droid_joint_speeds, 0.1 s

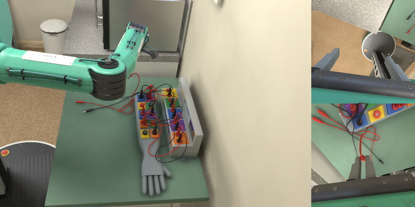R joints 91 27 -97 93 98 -83 88, 582 -74 182, -12 6 -99, -39 -92 -1, 11. L joints 117 77 -79 137 -57 110 -114, 321 328 411, 0 0 -100, 0 -100 0, 110. Torso joints 674. Camera 332 -1048 931, 28 69 -67, 95 -29 10

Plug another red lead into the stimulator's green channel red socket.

[0.17, 0.00, -0.14, -0.15, -0.48, 0.10, -0.27, 1.00, 0.01, -0.01, 0.01, -0.02, 0.01, 0.01, 0.00, 0.00, -0.007]
